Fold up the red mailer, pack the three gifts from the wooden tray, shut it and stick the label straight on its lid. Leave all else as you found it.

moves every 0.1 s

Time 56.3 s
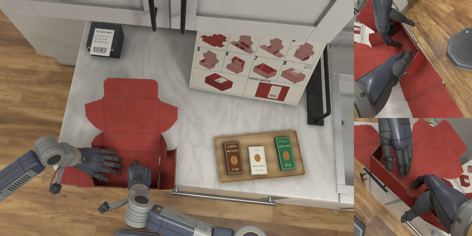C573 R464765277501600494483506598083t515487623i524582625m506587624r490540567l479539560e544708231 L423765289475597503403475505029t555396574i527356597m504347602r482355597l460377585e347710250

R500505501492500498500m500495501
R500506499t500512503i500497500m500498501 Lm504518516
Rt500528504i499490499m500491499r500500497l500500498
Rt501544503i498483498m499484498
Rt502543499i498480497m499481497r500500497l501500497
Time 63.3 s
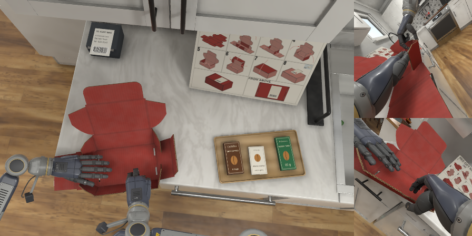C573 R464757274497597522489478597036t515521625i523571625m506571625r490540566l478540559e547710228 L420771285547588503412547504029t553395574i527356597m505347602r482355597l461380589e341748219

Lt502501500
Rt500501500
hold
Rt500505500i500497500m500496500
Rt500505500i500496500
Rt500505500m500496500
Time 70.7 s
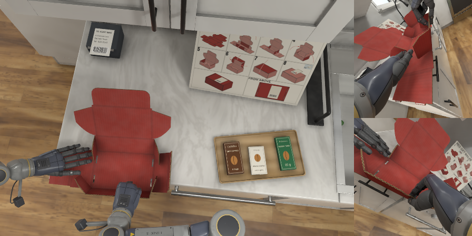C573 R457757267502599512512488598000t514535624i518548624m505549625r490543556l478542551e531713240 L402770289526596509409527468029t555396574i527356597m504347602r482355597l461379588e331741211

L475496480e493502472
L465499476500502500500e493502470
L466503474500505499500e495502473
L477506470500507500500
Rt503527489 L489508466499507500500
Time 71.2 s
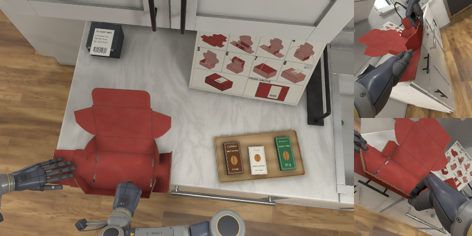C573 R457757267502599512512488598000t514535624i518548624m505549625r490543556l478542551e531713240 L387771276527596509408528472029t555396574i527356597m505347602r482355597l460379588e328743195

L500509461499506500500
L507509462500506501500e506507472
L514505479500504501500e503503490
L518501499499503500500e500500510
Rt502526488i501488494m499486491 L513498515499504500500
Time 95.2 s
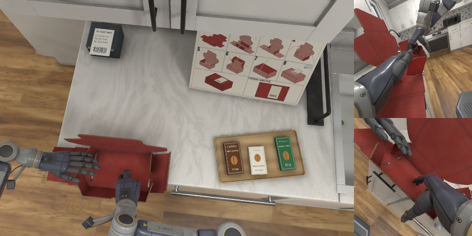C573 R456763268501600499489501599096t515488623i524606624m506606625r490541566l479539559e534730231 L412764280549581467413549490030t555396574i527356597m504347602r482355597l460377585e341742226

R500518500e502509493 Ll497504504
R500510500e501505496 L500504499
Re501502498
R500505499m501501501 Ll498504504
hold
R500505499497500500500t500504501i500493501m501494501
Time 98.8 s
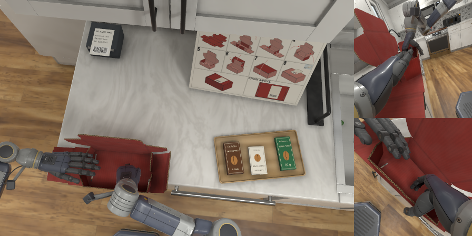C573 R455763274500597476488524596059t515507625i523579625m506582625r490540566l479539560e530728235 L412764280549581467413549490030t555396574i527356597m504347602r482355597l460377585e341742226

R501505503t500504500i501499500m501500501
R501506505t500509500i500495500m500497500r500500498l500500498
R500506504t501515499i500495499m500496499r500500497l500500497e499498502
R500505502l501500497
Rt501509499i500496500m500497500r500500497l501500497
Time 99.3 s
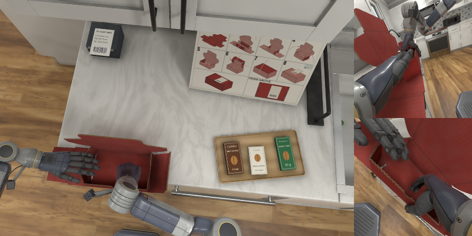C573 R455764276500597476488524596043t515516624i523573624m506575624r491540563l479539557e530728235 L412764280549581467413549490030t555396574i527356597m504347602r482355597l460377585e341742226

Rt500503500i500498501m500498501r500500497
Rl500500498
Rr499501498l500501498
Rt500501500i500501500m500502500 L500505500498500502500
Rt500500501i500502500 L501509502504500501500e499500498
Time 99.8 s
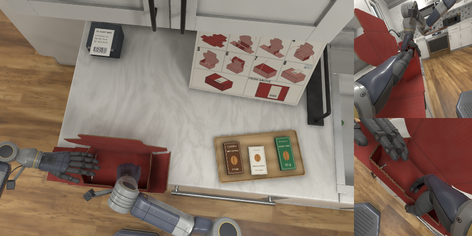C573 R455764276500597476489524596042t515515624i523570625m506573624r490541560l479540554e530728235 L412764281549581469413549491030t555396574i527356597m504347602r482355597l460377585e341742226

Rt500499500r500501501l500500501 L501513503511499499500e499505493
R501504500t500499500m500503501l500500502 L501515504514499498500
Ri500503501r500500502 L502515504514499498500
Rr500500502l500499502 L502512504510500500500
Rr500499502 L501510503507500501500
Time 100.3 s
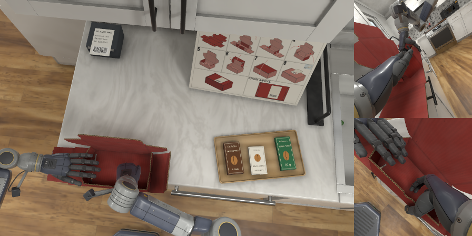C573 R455764276500597476489524596045t515512624i523570625m506573624r490541562l478540556e530728235 L413769284553584491416554504030t555396574i527356597m504347602r482355597l458377584e341747221

Rt500500501r500500502l500499502 L500509503505500501500l500505505
L500508502504499501500l501505505
L501507501
Rt500502500r500500501 L501506500499500502500l502505505
Rt500504500 Ll501505505
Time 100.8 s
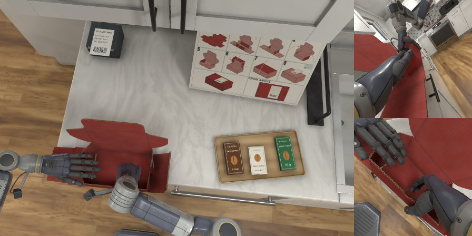C573 R455764276500597476488524596047t515510625i523570625m506573624r490541564l478539558e530728235 L413770285554584497416554506031t555396574i527354594m504347602r482355597l460382589e342748220

Rt500506500i500502501m500502501r500500499l501501499 Li500503503l501499500
Rt500505500r500500498l501501498 Li500504504l501496497
Rt500503500 L501503500500500501500i500504504l500495496
Ri500503500 Ll500497496
Rt500501500m500503501 Li500501502
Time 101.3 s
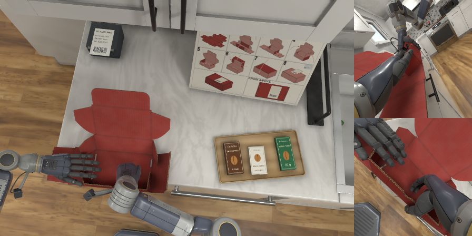C573 R455764276500597476488524596045t515512624i523570625m506573624r490541562l479540556e530728235 L413771285554584496416554506029t555396574i527357596m504347602r482355597l460378586e342748220

Rr500500501l500500501
Rt500501500 L499499499l500501501
L498493499i500503504l500501501
Rr500500501l500499501 L498485498495500500500i500504505l499498497
L499479498488499498500i500501502e495489509
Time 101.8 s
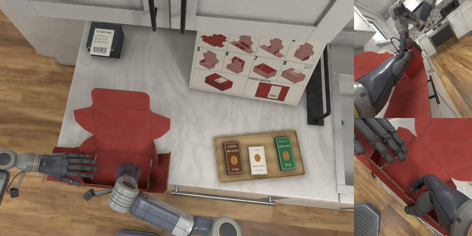C573 R455764276500597476488524596046t515511624i523570624m506573624r490541563l479539557e530728235 L412766284554584492416554503029t555396574i527358599m504347602r482355597l461381590e341747220

Ri501504501r500500501 L500479500484499497500i500499499l499496495
Rt500501500l500500501 L500481504482498497500
L501485509482498496500
L502489514483498496500i500501500
Rr500500501 L502493517483499497500i500501500
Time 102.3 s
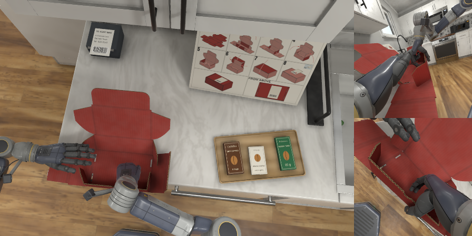C573 R455764276500597476489524596046t515510624i523570625m506573624r490541564l478539558e530728235 L413757288560573467420557482027t555396574i526361602m504347602r482355597l460380588e342742228

L502495518483499497500i500497496
L502497513488499498500
R501504499 L502498505
L501499500
hold
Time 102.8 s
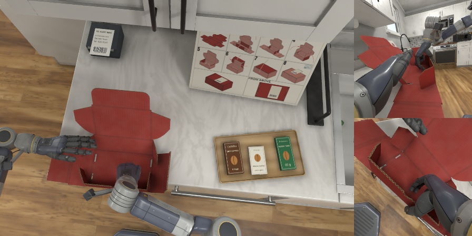C573 R455764276500597476489524596046t515510624i523570625m506573624r490541565l478539559e530728235 L413756292562566458422556473028t555396574i526360601m504347602r482355597l460380588e346739235

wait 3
L501501499
Le498498501
hold
L500500500
hold
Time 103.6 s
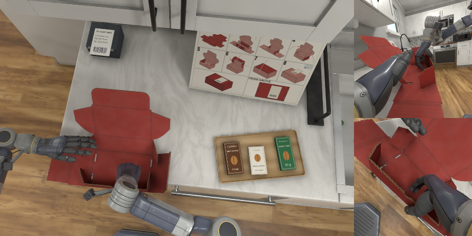C573 R455764276500597476489524596046t515510624i523570625m506573624r490541565l478539559e530728235 L413756292562566458421556473028t555396574i526360601m504347602r482355597l460379588e345739235

L501501499
L501505497498500500500
L500508495
L500509495498500500500
L501510494
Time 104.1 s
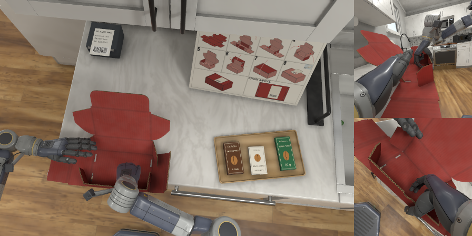C573 R455764276500597476489524596046t515510624i523570625m506573624r490541565l478539559e530728235 L413759290562565457422556472028t555396574i526360601m504347602r482355597l461377585e345740234

L501512493504500500500l499500499
L502513492509501500500l498503503
L503513492510502500500l497502500
L504514493510503500500l497504503
L504515494511503500500l496502500e501505494
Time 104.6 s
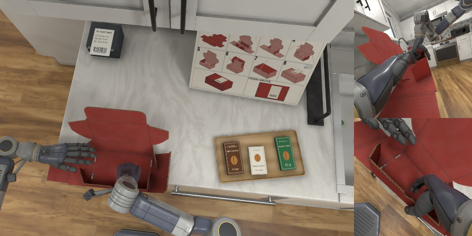C573 R455764276500597476489524596046t515510624i523570625m506573624r490541565l478539559e530728235 L413763288564571470424563486028t555396574i526360601m504347602r482355597l462376584e345745229

L504516494512502500500l496504503e500505493
L505516495512502500500l496502500
L504515496510502500500l496504502
L503511497l496502499
L502506499499501502500l496503500
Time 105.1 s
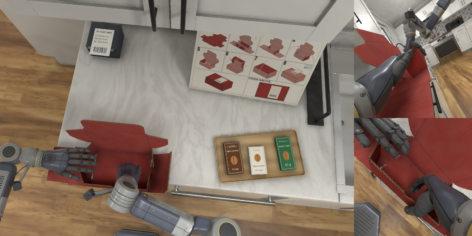C573 R455764276500597476489524596046t515510624i523570625m506573624r490541565l478539559e530728235 L414768286566574483425566500028t555396574i526359601m504347602r482355597l459376582e345748225

Ll497500498
Ll499501501
Ll500502502
hold
L502503499501501501500l501503504
L502507498506501500500l501502504
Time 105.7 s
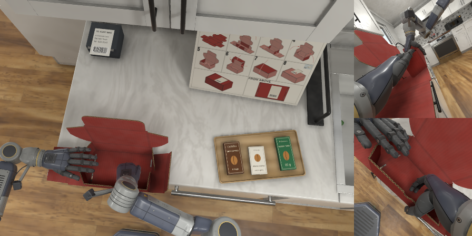C573 R455764276500597476489524596046t515510624i523570625m506573624r490541565l478539559e530728235 L414769287565574483425566501028t555396574i526359601m504347602r482355597l457376580e345748225

L502509498509501500500l502503505
L502510498510502500500i500501500l502503506
L503510498508502500500i501497496
L505509497504501501500l502503505
L506506497t499500500i503496494l501503505
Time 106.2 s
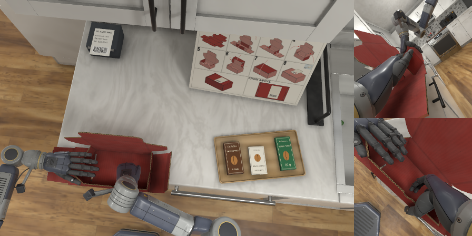C573 R455764276500597476489524596046t515510624i523570625m506573624r490541565l478539559e530728235 L415771286566575494426566513028t556396574i526359600m504347602r482355597l460375582e347751223

L506505498t499499500
L505504499i502497494l500505507
L504504499i501497494l500508509
Li500497494
Lt499500500i500498494l499508508
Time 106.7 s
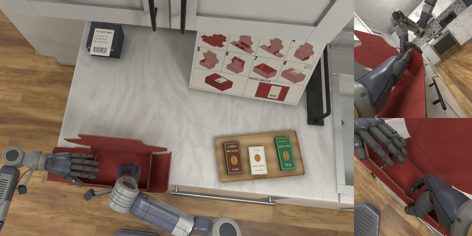C573 R455764276500597476489524596046t515510624i523570625m506573624r490541565l478539559e530728235 L416771286567574495427567514029t557396574i527357598m504347602r482355597l461376584e347751222

Li500498494
Rm500504501 L502505500498500502500t498500501i500500496l499506507
R501504497t501500500i500509501m500507501 Li500498497l499506507
R501503496t500498500i500514501m500511501r500500501l501500501 Lt498499501i500500501
R501503496i500515500m500512501 Li500500502
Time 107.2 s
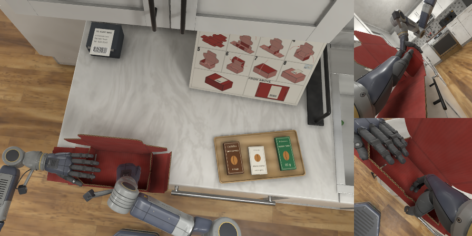C573 R455764275500597476489524596049t515510624i523573625m506576624r490541565l478539559e530728235 L417771286567574495427567514031t556396575i527355592m504347602r482355597l460376584e347751222

R501503496t500498500i501515500m500511501 Li500501503l500506506
R502503497i501516500m501511501 L502506500t499500500i500501503l500506506
R501504498i501515500m501511501 Lt498499500l500506506
R501504499i501515500m501511502 Lt497499500i499503504
Ri501515500 Li500502503
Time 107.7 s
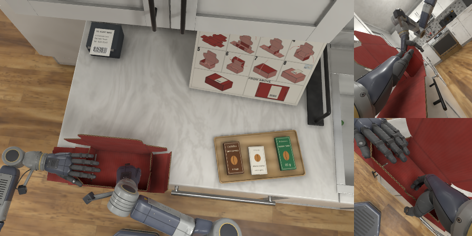C573 R456763274500597476489524596059t515508624i523582625m506583624r490541566l479539559e530728235 L417771286567574495427567514031t557397575i527355595m504347602r482355597l460378586e347751222

Ri501514500m500510502 Li500502503
Ri501514500 Li500502503
Ri502513500 L502507500i501502502l500504505
Rm501509502 Lt497498499i501501501
Ll500504505
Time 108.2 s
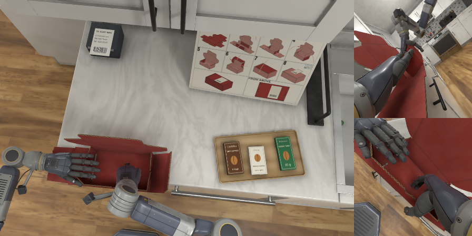C573 R456763274500597477489523597064t515508624i524587626m506586625r490541566l479539559e530728235 L416771286567574495427567514030t556396575i526356597m504347602r482355597l460377585e347751223

R501502499 L502508500i501502502
R500496497i501508499 Lt498499500i501502502l501506506
R500480495 L502508500l501508508
R500463493i499494500m500503500e498481510 Ll501507507
R503455491501497500500i499491501m499495499e501476509 Ll499506506
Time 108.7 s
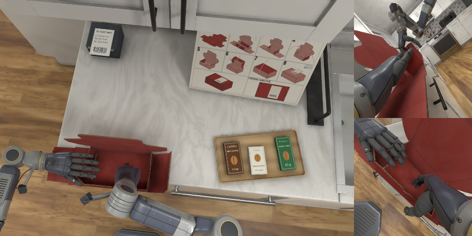C573 R456754272500597475489525596071t515508624i525595625m507594627r490541566l479539559e530724237 L417771286567574495427567514029t556396574i527357597m504347602r482355597l461377585e347751222

R507455490503495500500i499491501m499493499e505478505 Lt498500501
R514468487506491501500e515489494
R521485482509487502500m500497499e527503480 Lt497500501
R524496480511485502500e533513470 Lt496499501i501500500
R525500479511485502500e531516464
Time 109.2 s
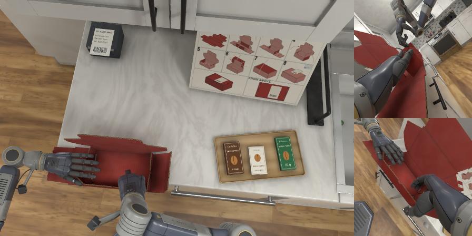C573 R464740265502599489470511595063t515508624i524586626m506586625r490541566l479539559e540721231 L416771286567574495427567514029t556396574i527357597m504347602r482355597l461377585e347751222

R524501480511485502500
R524501480511485502500 Li500500501l499505506
R524501482511485502500
R524501484511485502500
R524501487511485502500 Lt497499500i501501501l499505506
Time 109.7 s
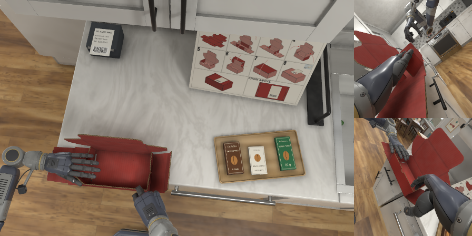C573 R477741255498599511444490582063t515508624i524586626m506586625r490541566l479539559e554734203 L416771286567574495427567514030t556396575i527356596m504347602r482355597l460376584e347751222

R524502491511485502500e503525437 Ll499505505
R523503495512485502500 Li501501501
R524503497512485503500 Ll499507507
R524503499511485503500 Lt496499500l499507508
R524503500511485502500 Ll500507506
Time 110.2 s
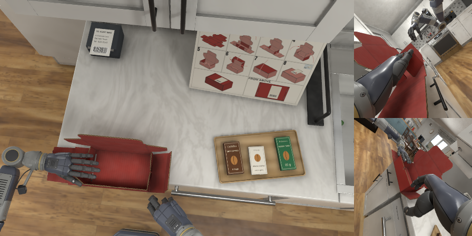C573 R489742253487594531425470559063t515508624i524586626m506586625r490541566l479539559e549747172 L416771286567574496427567515029t556396575i527358599m504347602r482355597l459376584e347751222

R524504500512485502500 Li500499498l500507507
R524504500512485503500 Li500499497l500506505
R524503501512485503500 Lt495499500i500498496l500507507
R524504501512485503500 Lt495498500i501498496l500506505
R522504505511485503500 Lt497499500i501498495l500507505
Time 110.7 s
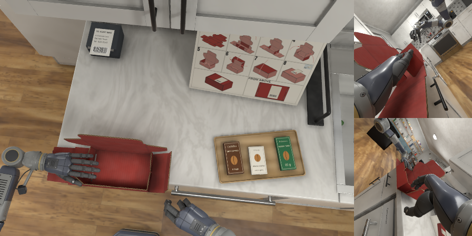C573 R502743253471584546415455528063t515508624i524586626m506586625r490541566l479539559e541755164 L417771286567574496427567515029t555397575i526359600m504347602r482355597l459377585e347751222

R520504511511485503500 Lt498499500i501497494l500505504
R516505523511485503500 Lt495498500i501497494l500504503
R511505536510486503500e518488536 Li501497494l500503502
R506504546509486504500e519483546 Lt495499501i501496493
R501504550508487504500e513482552 Li501500500l500502502
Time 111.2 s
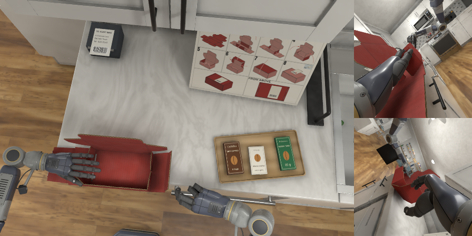C573 R509745269451572550416447494063t515508624i524586626m506586625r490541566l479539559e547750179 L417772286567574495427567514030t555396574i527354591m504347602r482355597l460377584e347751222

R486503540506490503500e503489543 Li501501503l500504505
R471501525504495501500e496497527 Li500503505
R464499512502498500500e493503513 Lt495499501i500503504
R463500504e492506507 Li500502504l499505506
R461503502500500500500e492508505 Li501502503
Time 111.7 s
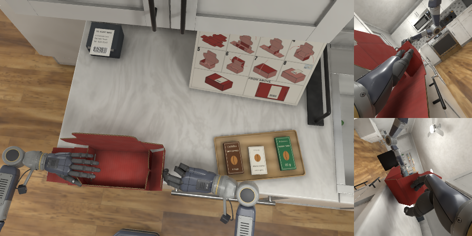C573 R496744282444566549419444482058t515508624i523582626m505579624r490541566l479539559e546748194 L416771286567574495427567514031t558397574i526355593m504347602r482355597l460377584e347751222

R457506502m502508501 Lt494498501i501502503l499503504
R455507501i502509499m502512502 Lt491497502i501503504l499504504
R455507499500498498500i502509499m502517503 Lt487496503i501502503
R466502500500499499500i500502500m502511501 Lt486495502i501500501
R469503499500498500500e494502508 Lt484495502i501501501l501505506
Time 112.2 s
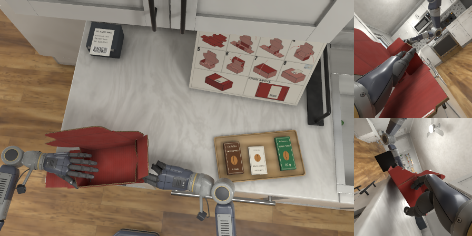C573 R479745284442565549420442482060t515508624i522580624m506586626r490541566l479539559e542752197 L415771286568573495428568515034t565400574i527356596m504347602r482355597l459378584e347751222

R474506499i502509501e496501506 Lt482494502l501504505
Ri503513501m502508500e497501504 Lt480492502
Ri504517501 Lt478491502i500501502
R483508497500498496500i504519501m503509499 Lt476491501i500502502l501504505
Ri505521501m503510499 Lt475491501i500501502
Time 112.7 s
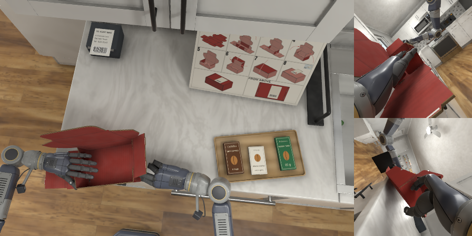C573 R476744285440563549422440481056t515508624i521575624m506584626r490541566l479539559e541752198 L415771286569572494429569516035t567402574i527357597m504347602r482355597l460378585e347751223

Ri506523501 Lt474491501i500501501l501504505
Ri507526500m503511499 Lt473491501
Ri508527500 Lt472491500l501505506
Ri508529499m502511499 Lt471491500
Ri508530498 Lt469491500l501504505
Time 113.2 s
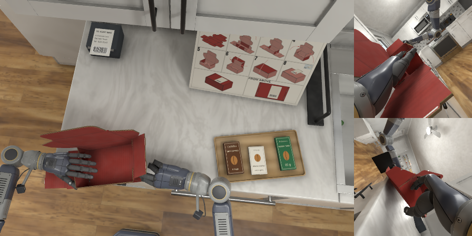C573 R477744285440563549422440481058t515508624i522576624m508585625r490541566l479539559e541752198 L415771286569572495430569516034t566401574i526357597m504347602r482355597l460378586e347751223

Ri508531498 Lt467491500
Ri508532497m500510499 Lt466490499i502500500
Ri509533497 Lt465490499
Ri509534496 Lt464490499
Ri509534496m499508500 Lt463490498
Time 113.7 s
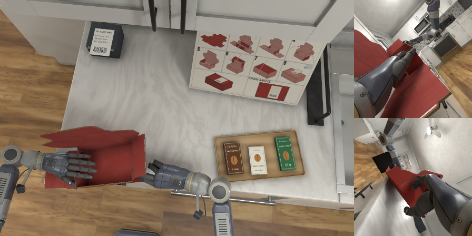C573 R477744285440563549422440481059t515508624i523577624m508587625r490541566l479539559e541752198 L415771286570572495430569517033t564400575i526356596m504347602r482355597l460377585e347751223

Ri509535496 Lt463491498
Ri510535495m498507500 Lt462491498i503501502
R485510497i510536495 Lt462491498
R490513497m498506500 Lt460491497
R494514497i510536494 Li503503504
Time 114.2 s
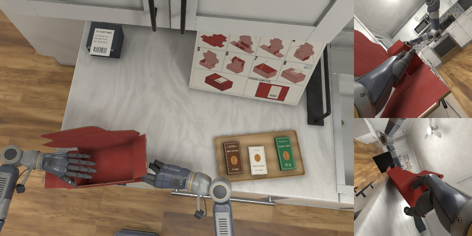C573 R478745285440563550422441481062t515508624i523580624m507590625r490541566l479539559e541752197 L415771286570571495430570517033t561399575i525354595m504347602r482355597l461377586e347751223

R497515497i510536494m498503500 Lt462491496i504504505
R499515497m499500500 Li504505505
R501514497m499498500 L510508498i505505505
R503514498m501495500e502499498 Lt463491496i506504504
R504512497m501494500 L509508498t466492496i506502502l500504504
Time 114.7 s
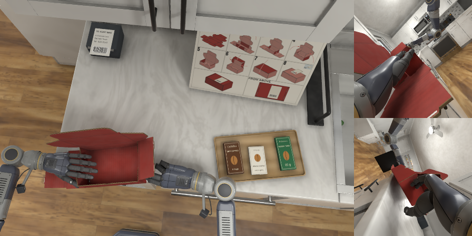C573 R482752285441564549421442480067t515508624i527589625m505591625r490541566l479539559e541753196 L415771286569572495429569517031t558398575i527356596m504347602r482355597l460377586e347751223

R507510497i505526493 L509508499t467492496l500504504
R510509498i504522494 L509508500
R515507499i502516495 L509507500t469493496
R519504500i500509497 Ll501503503
R523503500i499502499 L506508500t475495498i501504505l501502503
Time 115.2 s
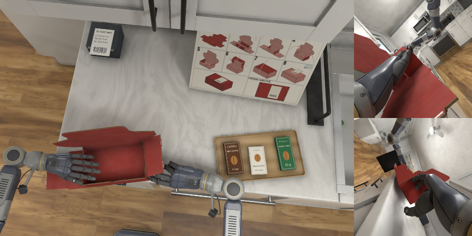C573 R490755285441564548421442480074t515508624i529608621m506586625r490541566l479539559e542752196 L417771285568573494428568516027t546393572i529355595m504347602r482355597l459378586e347751222

R527502501i498495502e508492500 L504508500l502502503
R530500502i497491503e510489502 Lt486498500i500504505l502502503
R532499502i496483504e510489503 L501508500i500505506
R525498502i497484502 Lt489499500
R511499501i498488501 Lt491499501
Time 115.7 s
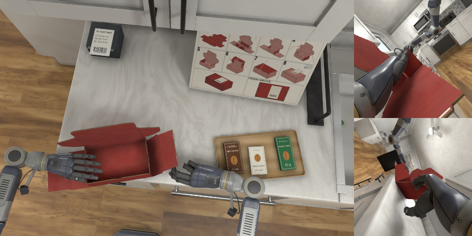C573 R505755286441565548421443480066t515508624i524591625m506586625r490541566l479539559e546748197 L418771285567574495427567514025t541391573i527356596m504347602r482355597l460377585e347752222

R501500500 Lt493500501
Lt496500501
Rt500501500i500498500m500499500 Lt498500501i500505505
R506500502t500505500i500494500m500495500 L500508499t499500501
R517501505500498501500 Lt501501502l501503503e498498501
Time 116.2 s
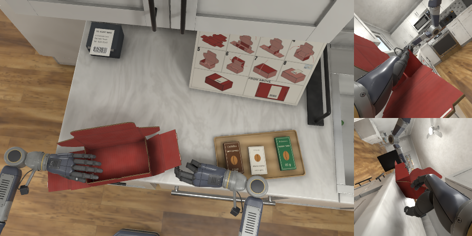C573 R508756287441565548421443480058t515511624i524583625m506583625r490541566l479539559e546747197 L418771285566575495427566514024t543392574i527359598m504347602r482355597l460377585e347752222

R521501511500496502500t500502500i500499500m500499500 L501507499t504502502
R518501516499496502500t500507500i500497500m500498500r500500499l500500499 L501506499t505502501i500502503l501504504
R509499521499496501500t500499500i500499500m500500501r500499500l500500501 L500505499t506502500l500503503
R500498524500497501500t500505500i500496500m500497500r500500499l500500499 Li499502503l500503503
R494498525500497501500t500498500i500500501m500499500r500500501l500500501 L500505499t505501499l500503503
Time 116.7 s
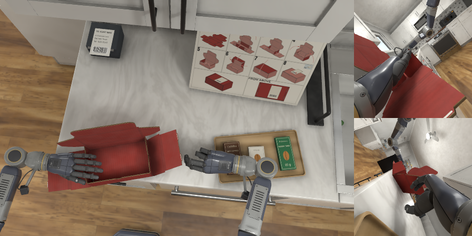C573 R514755297435563543425439475050t515515624i524579625m506580626r490540565l479539559e546738212 L419771285566575494426566513028t550395575i527357597m504347602r482355597l461379587e346751222

R493498525500497501500i500501500 Lt506501499
R494498518t500498500i500501500
R497499508500499500500 Lt503501500
Li499503504
Ll500501502
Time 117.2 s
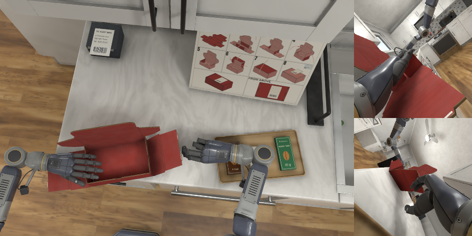C573 R512755304433562541426439472052t515513624i524580625m506580625r490540566l479539560e542732223 L419771285566575494426566513030t555396574i527356596m504347602r482355597l461380587e346751222

hold
L500505500l500500501
L500505500l500499500
L500504499i499505505
L500503499i499505505l500502502
Ll500501501
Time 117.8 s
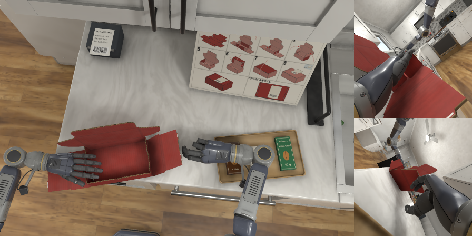C573 R512755304433562541426439472052t515513624i524580625m506580625r490540566l479539560e542732223 L419770285566575494426566513028t555396574i526359600m504347602r482355597l460377585e346751222

Li500501501l501504504
L500504499l500501500
Li500499499
Ll500500499
Li500498498l500500498
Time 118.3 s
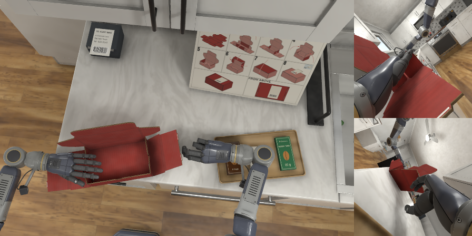C573 R512755304433562541426439472052t515513624i524580625m506580625r490540566l479539560e542732223 L419770285566575495426566514028t555396574i526359600m504347602r482355597l460378586e346751222

Li500498497
L500504499i500498497l500500498
L500503499i500498498l500500498
L500502499l500500498
Li500500501l500501498
